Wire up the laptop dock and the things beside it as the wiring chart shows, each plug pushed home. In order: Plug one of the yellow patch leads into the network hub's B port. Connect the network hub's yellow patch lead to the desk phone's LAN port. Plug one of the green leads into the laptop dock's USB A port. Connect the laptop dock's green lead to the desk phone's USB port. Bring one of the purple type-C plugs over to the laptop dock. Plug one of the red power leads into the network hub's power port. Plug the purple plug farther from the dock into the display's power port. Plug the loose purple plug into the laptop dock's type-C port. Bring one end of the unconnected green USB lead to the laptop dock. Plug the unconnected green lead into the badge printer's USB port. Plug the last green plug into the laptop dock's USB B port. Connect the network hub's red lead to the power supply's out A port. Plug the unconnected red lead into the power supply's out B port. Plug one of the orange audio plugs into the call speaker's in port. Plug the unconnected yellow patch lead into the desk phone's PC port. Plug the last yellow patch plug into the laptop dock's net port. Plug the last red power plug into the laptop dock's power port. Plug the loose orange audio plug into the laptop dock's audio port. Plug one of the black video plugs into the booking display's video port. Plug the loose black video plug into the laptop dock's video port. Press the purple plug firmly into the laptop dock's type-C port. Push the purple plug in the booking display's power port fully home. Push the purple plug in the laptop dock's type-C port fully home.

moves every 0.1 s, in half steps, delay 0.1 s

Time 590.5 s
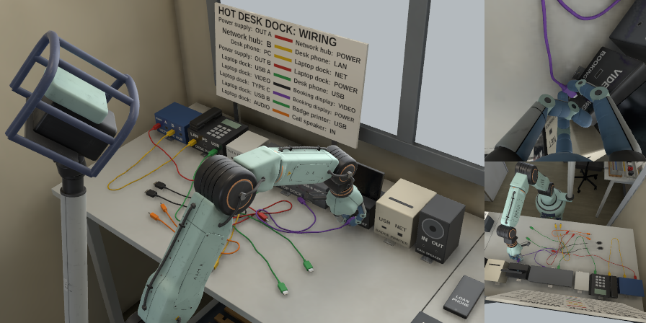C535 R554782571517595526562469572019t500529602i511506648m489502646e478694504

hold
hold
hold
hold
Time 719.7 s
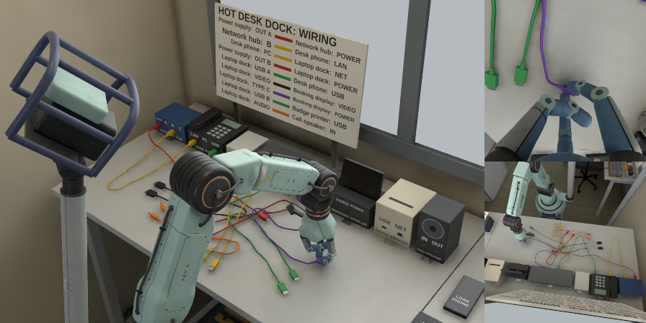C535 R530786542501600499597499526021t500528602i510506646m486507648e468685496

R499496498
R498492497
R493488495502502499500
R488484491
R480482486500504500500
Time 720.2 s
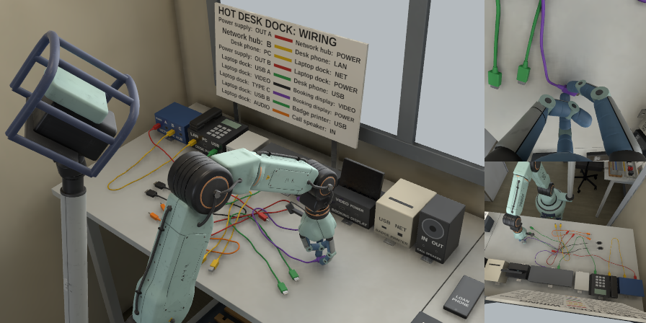C535 R529785541501600500597499525021t500529602i510506646m486507648e466684495

R476486482498508501500
R474492478498510501500
R474496478501510502500
R472500479501508502500
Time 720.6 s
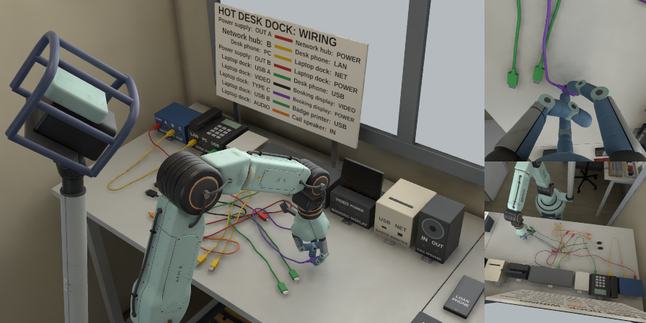C535 R524782537501600499598499520021t500528602i510506646m486507648e462681491

R473504481500508500500
R479508484500506500500
R482512485498504501500
R488512491
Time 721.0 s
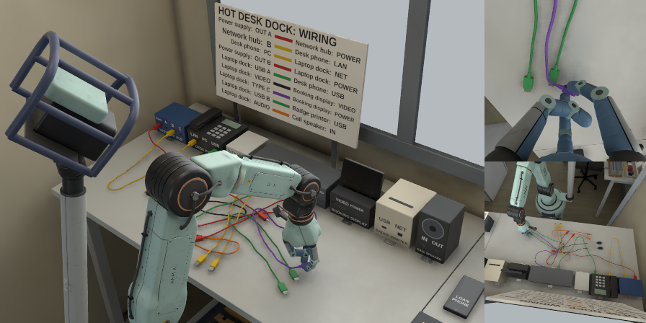C535 R519783533501600500599499514021t500528602i510506646m486507648e457679487

R494508497
hold
hold
hold
hold
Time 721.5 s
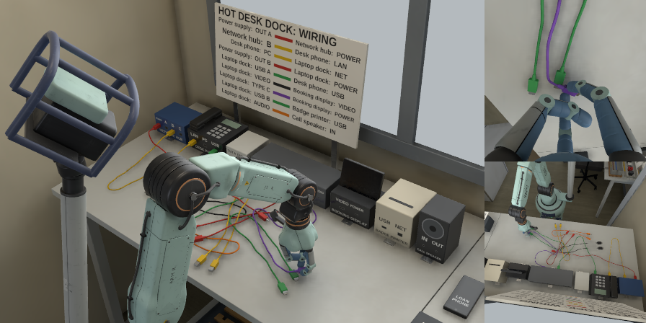C535 R517784532501600499599500513021t500529602i510506646m486507648e457679487

hold
hold
R500502500
R503504501497500502500
R503506501491502505500
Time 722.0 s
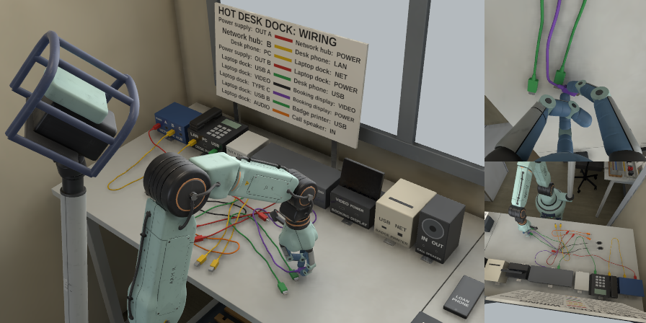C535 R517784532501600499599500513021t500528602i510506646m486507648e457679487

R502506503487502510500
R501506502485502511500
R501506502486502508500
R501506502491500505500
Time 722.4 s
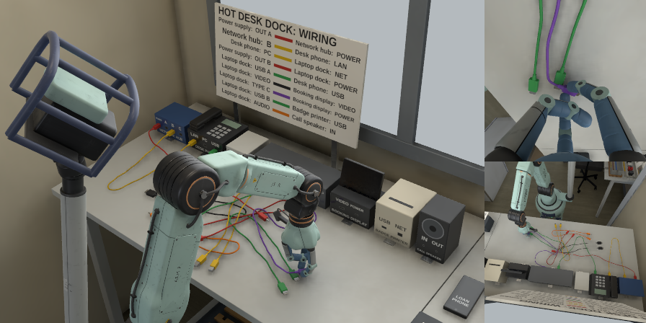C535 R517786532494599491599507512021t500529602i510506646m486507648e461681491

hold
R500502500
hold
hold
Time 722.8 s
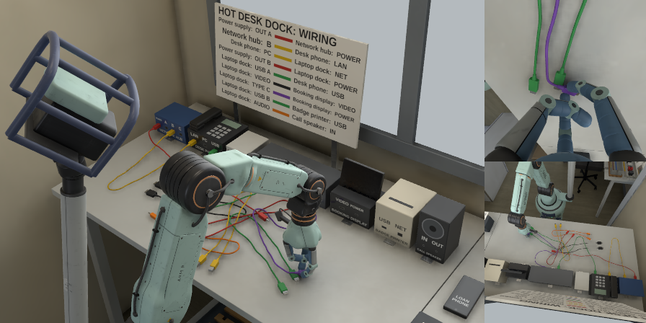C535 R517786532492599487599509511021t500528602i510506646m486507648e463682493

hold
hold
Ri510506500m497502500
Ri511506498m496502500
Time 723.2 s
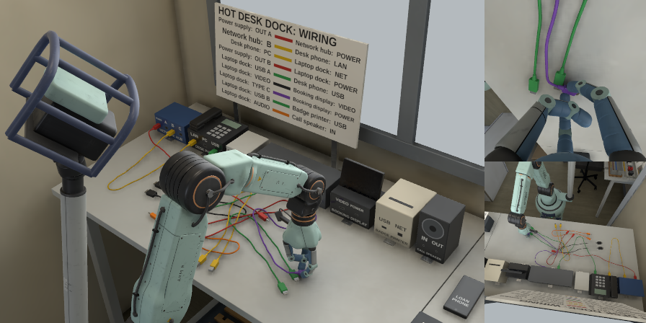C535 R517786532492599487599509511021t500529602i510506646m486507648e463682493

Ri511506498m495503500
Ri506503500m497501500
Ri499500501m500500499
Ri496498502
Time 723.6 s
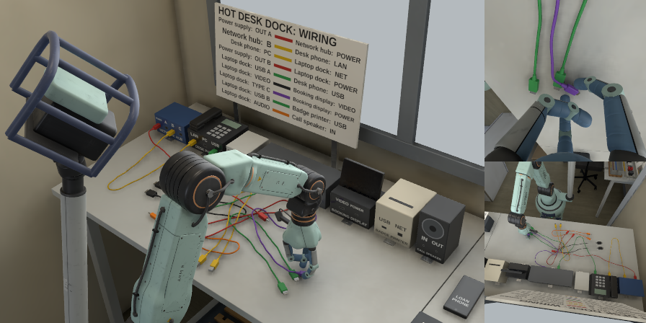C535 R517786532492599487599509511033t500529602i521512645m482510648e463682493

hold
hold
Ri498499500
hold
hold
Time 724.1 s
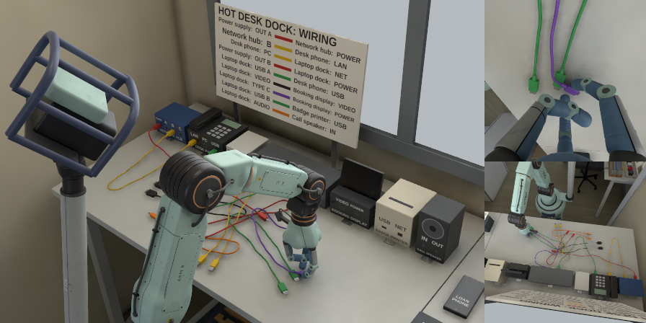C535 R517786532492599487599509511028t500528602i517510646m483509647e463682493

hold
hold
hold
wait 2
R499502498502502499500
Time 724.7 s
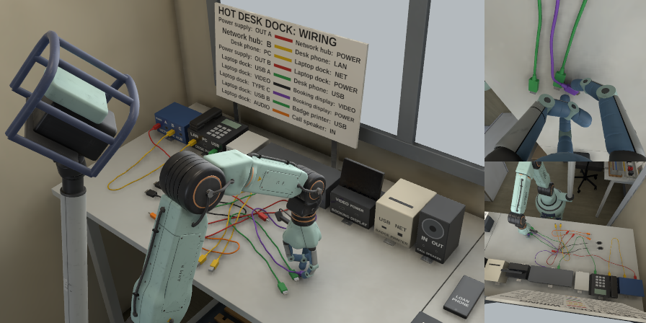C535 R517786532492599487599509511028t500528602i516510646m483509647e463682493

R499502498503504498500
R498504497509510492500
R498506497514516487500
R496504498514516487500
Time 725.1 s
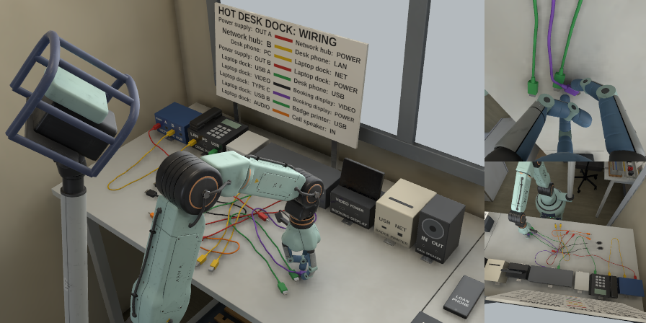C535 R517787532496600492600505506028t500529602i516510646m483509647e462681491

R496504498512514488500
R499504498508508493500
R499502498505504497500
hold
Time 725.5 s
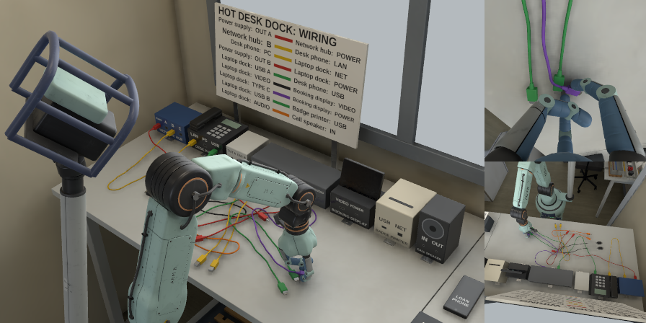C535 R517788532502600500600498498028t500528602i516510646m483509647e457679488

R500500500500500500500
hold
hold
Rm502500500
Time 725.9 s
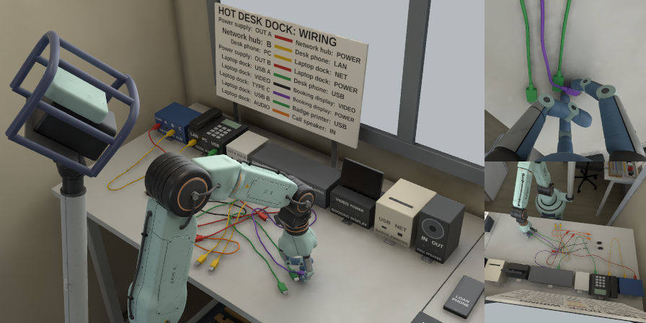C535 R517788532502600500600498497028t500529602i516510646m483509647e457679488

hold
hold
hold
hold
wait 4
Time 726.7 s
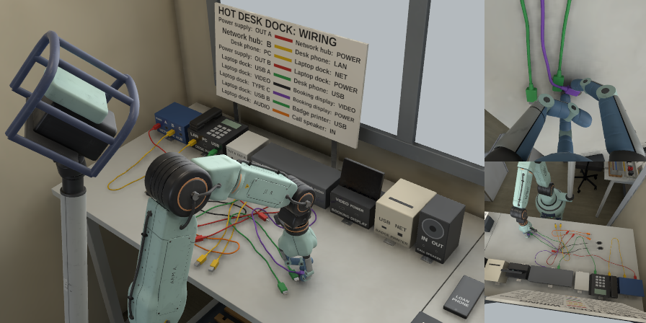C535 R517788532502600500600498497027t500528602i516510646m485509647e457679488

hold
R502500499
hold
hold
hold
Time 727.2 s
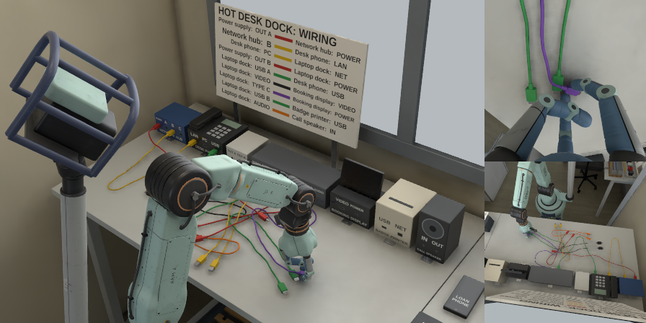C535 R517788532502600500600498497027t500529602i516510646m485509647e457679488

hold
hold
hold
Ri492495500m508495500
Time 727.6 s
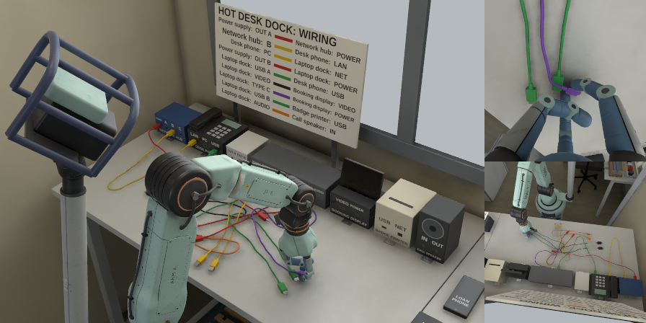C535 R517788532502600500600498497027t500528602i516510646m485509647e457679488

hold
hold
Ri490496498m510495497
R501502502i486495496m514494495
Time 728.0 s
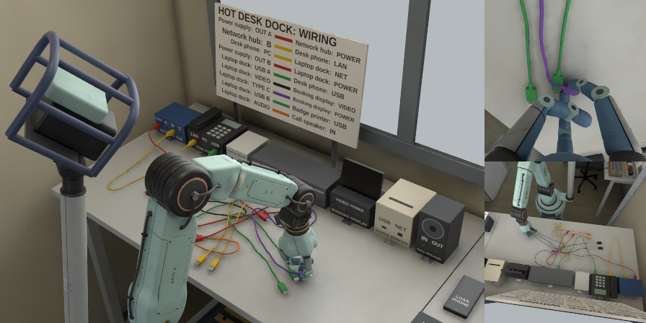C535 R517788532502600500600498497021t500529602i513506648m488505648e457679488

Ri482495494m518494493
R500502500i479496491m522495490
Ri477497488m525497487
Ri478501489m526501487
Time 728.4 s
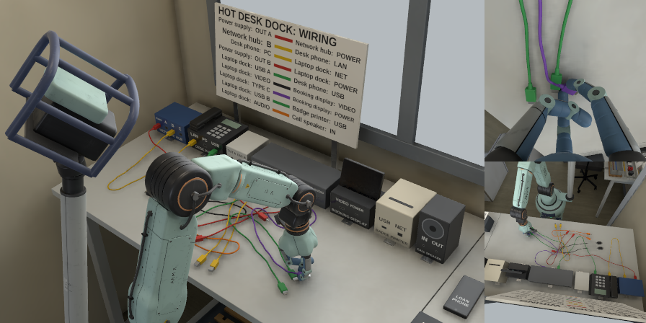C535 R517788532502600500600498497019t500528602i512504649m489502649e457679488

hold
hold
hold
hold
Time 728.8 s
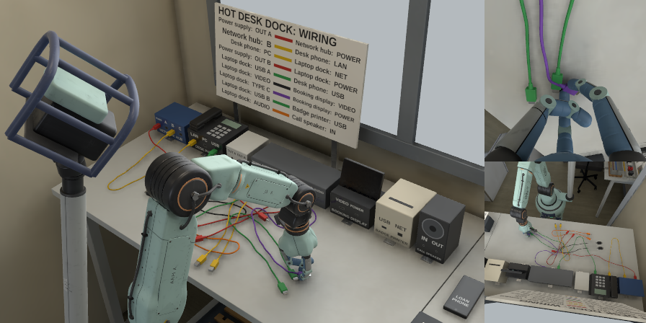C535 R517788532502600500600498497019t500528602i513506649m490504649e457679488

R500498500
R500494500
R500488500
R500484500
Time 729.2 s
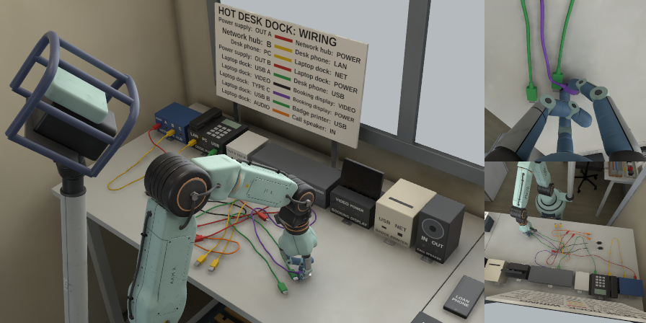C535 R517787532502600500600498497020t500529602i514507649m491505649e457679487

hold
R501496502
hold
R500500500
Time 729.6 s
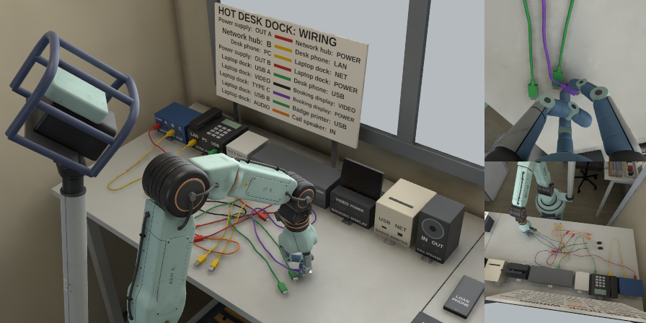C535 R517785532502600500600498497020t500529602i514507649m491505649e456678487

hold
hold
hold
hold
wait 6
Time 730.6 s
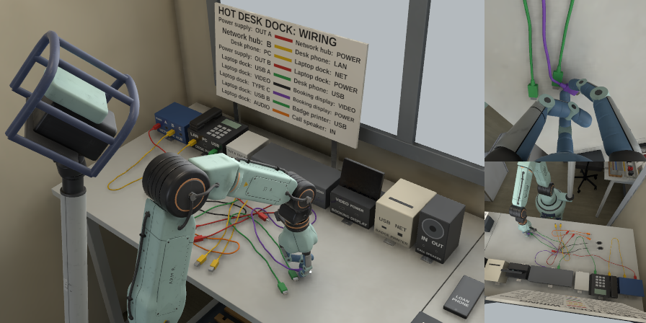C535 R517785532502600500600498497020t500529602i514507649m491505649e456678487

hold
hold
R501496502
R504490502
R511484510
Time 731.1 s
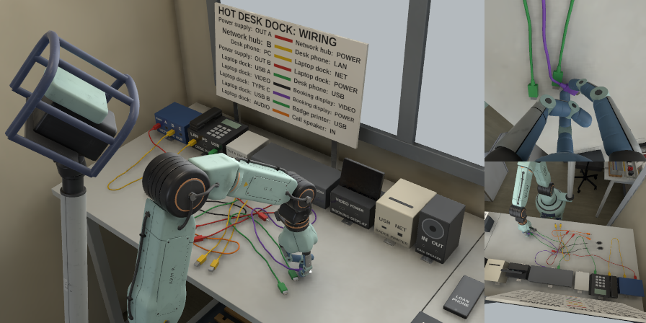C535 R517785532502600500600498497020t500528602i514507649m491505649e456678487

R518482519
R528484528500496500500
R534486534501488497500
R536492537501478497500
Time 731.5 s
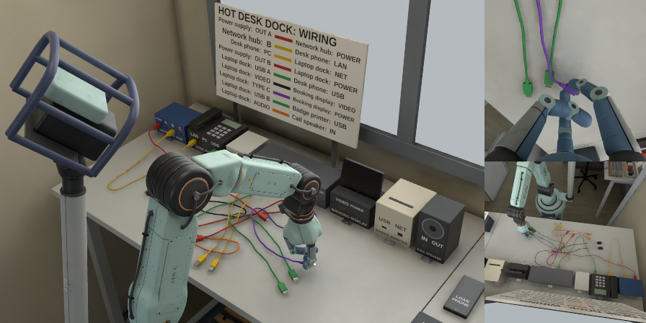C535 R521781536502600500600498499020t500529602i514507649m491505649e458679489

R536494537502470496500
R535498533503464494500
R530498529503462494500
R529498530504460495500
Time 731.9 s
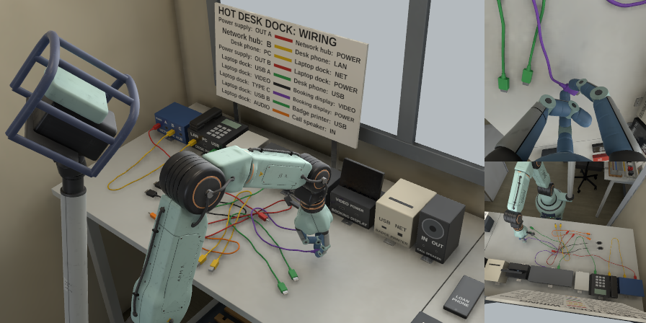C535 R529780544505600502598495520020t500528602i514507649m491505649e464682493

R530500529504460495500
R529500527504460495500
R529500527504460495500
R529500527505460497500
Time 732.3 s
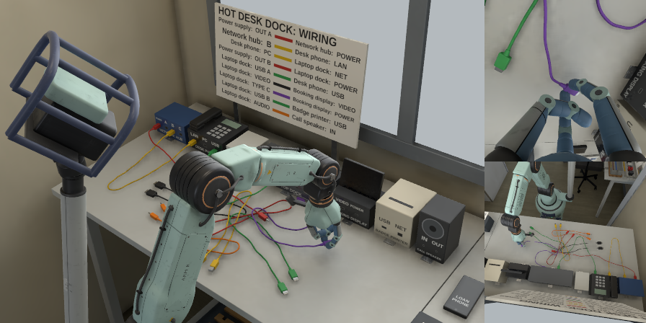C535 R536780550507600507587491549020t500529602i514507649m491505649e468685496

R530502529505460497500
R532502530505462497500
R531502533505466497500
R534504538505472497500
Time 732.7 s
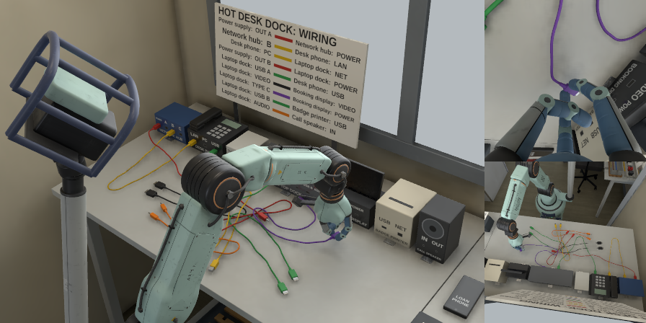C535 R543780556506599512568487572020t500528602i514507649m491505649e473689500

R535504540503478498500
R535504540
R531504537
R525504532502500499500
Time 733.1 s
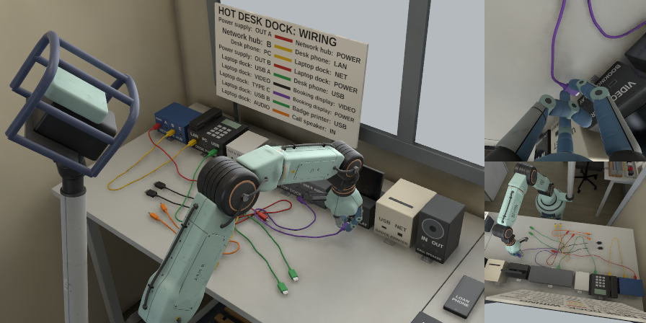C535 R550781565505599515555485582020t500528602i514507650m491505649e481696505

R519502524
R512500516
R508500509
hold
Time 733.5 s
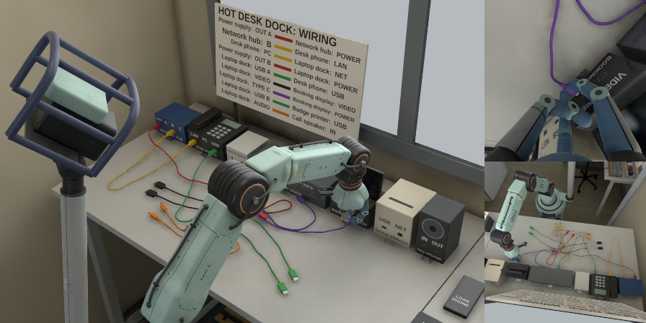C535 R555781571505599516555484582020t500529602i514507650m491505649e485701509

R501500502
hold
hold
hold
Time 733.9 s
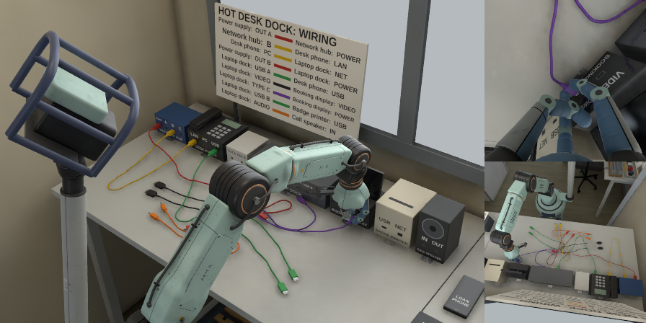C535 R555781571505599516555484582020t500528602i514507650m491505649e485701509

R502500499502498499500
R502502499505496497500
R501502502504494495500
R501500502504496495500
R501500502
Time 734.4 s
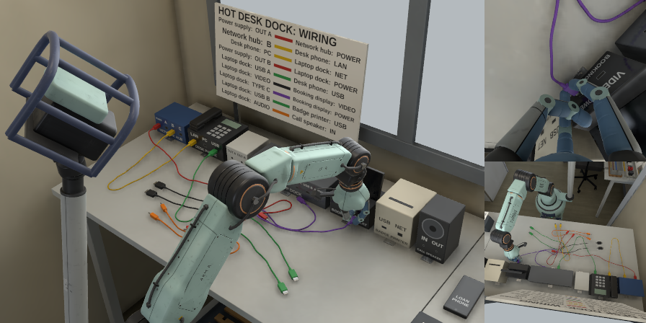C535 R556782571507598518553481583020t500529602i514508650m491505649e484700508

R503500501502498499500
R502502503
R502500503
R502500503
